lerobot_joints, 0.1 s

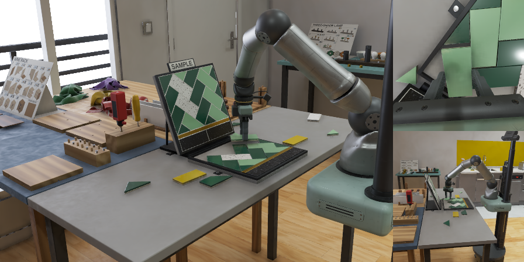R joints -37 44 -56 110 47 52 93, 520 -45 50, 0 0 -100, -70 72 0, 50. Torso joints 523. Base. Camera -406 1235 581, 64 -70 -31, -74 -67 -3
{"j1.pos": -36.9, "j2.pos": 43.9, "j3.pos": -56.4, "j4.pos": 110.2, "j5.pos": 46.7, "j6.pos": 52.3, "j7.pos": 92.6, "grip.pos": 45, "t1.pos": 522.7, "forward.pos": 0.0, "left.pos": 0.0, "turn_left.pos": 0.0}

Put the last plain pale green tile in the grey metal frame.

{"j1.pos": -36.5, "j2.pos": 44.2, "j3.pos": -55.9, "j4.pos": 110.4, "j5.pos": 47.0, "j6.pos": 51.9, "j7.pos": 92.2, "grip.pos": 36, "t1.pos": 522.7, "forward.pos": 0.0, "left.pos": 0.1, "turn_left.pos": 0.0}
